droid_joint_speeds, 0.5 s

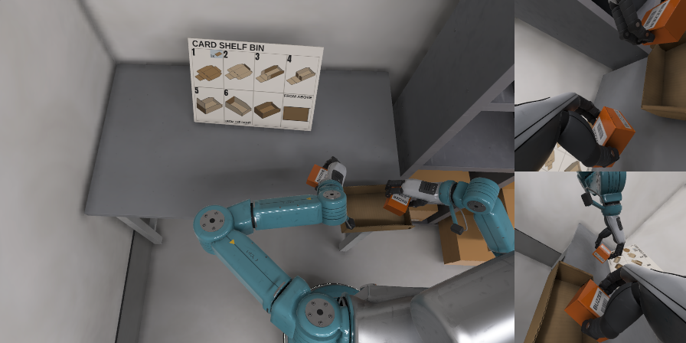R joints 35 21 -31 124 53 -85 -10, 413 -40 143, 7 16 -98, 40 90 18, 49, tips 15 12 124, 21 77 125, 5 77 125. L joints 73 53 -80 136 27 -83 51, 459 180 156, 26 25 -93, -89 44 -13, 49, tips 15 -13 124, 21 -77 125, 4 -77 125. Torso joints 315. Base. Camera 68 350 1167, 37 2 -93, 5 -100 -1

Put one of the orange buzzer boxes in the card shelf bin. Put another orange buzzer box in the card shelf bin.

[-0.01, 0.01, 0.01, 0.00, 0.01, 0.01, -0.01, 0.64, 0.000, 0.000, 0.000, 0.000, 0.000, 0.000, 0.000, 0.000, 0.000, 0.01, -0.02, 0.00, 0.00, 0.00, -0.02, 0.00, 0.64, 0.000, 0.000, 0.000, 0.000, 0.000, 0.000, 0.000, 0.000, 0.000, 0.000, -0.004, -0.023, 0.021]
